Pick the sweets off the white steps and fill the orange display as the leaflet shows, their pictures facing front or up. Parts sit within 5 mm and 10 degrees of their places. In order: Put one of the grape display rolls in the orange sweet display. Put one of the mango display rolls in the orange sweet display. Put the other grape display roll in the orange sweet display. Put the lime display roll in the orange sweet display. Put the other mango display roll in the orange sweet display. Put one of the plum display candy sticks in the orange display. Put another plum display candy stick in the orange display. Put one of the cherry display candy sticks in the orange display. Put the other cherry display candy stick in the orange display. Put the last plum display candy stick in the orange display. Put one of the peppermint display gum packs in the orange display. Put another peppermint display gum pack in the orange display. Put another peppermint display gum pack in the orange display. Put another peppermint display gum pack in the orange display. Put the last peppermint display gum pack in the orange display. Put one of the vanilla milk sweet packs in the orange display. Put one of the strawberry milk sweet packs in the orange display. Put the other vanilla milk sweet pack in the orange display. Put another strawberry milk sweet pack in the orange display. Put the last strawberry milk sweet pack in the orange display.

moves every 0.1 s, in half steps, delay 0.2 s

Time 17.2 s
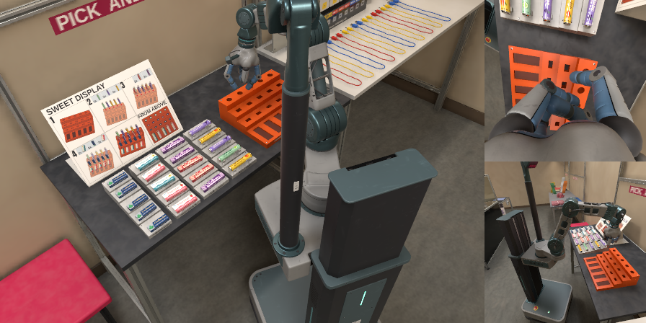C545 R485711560483598490491509599000t500521629i524500657m500481596r476500657e538634511

R419544470474554505500
R427538467473550502500
R432534464473546502500
R440530467474542500500
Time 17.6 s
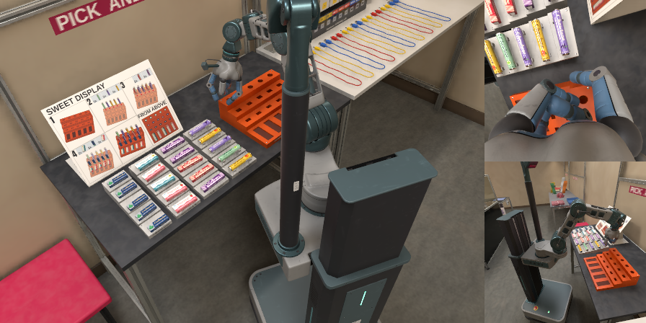C545 R467721554474595481529527592000t500521629i524500657m500481596r476500657e527638516

R450526469477536499500
R457520472479530498500
R465516475481526499500
R471512480486522499500
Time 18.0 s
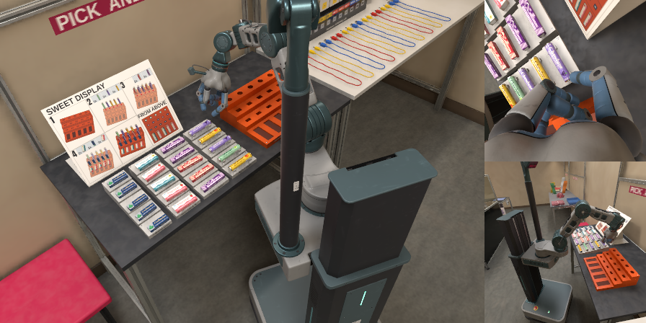C545 R455727547468591472554541574000t500521629i524500657m500481596r476500657e519641520

R481510484489514500500
R487506490494508500500
R495502496496504500500
R498500499
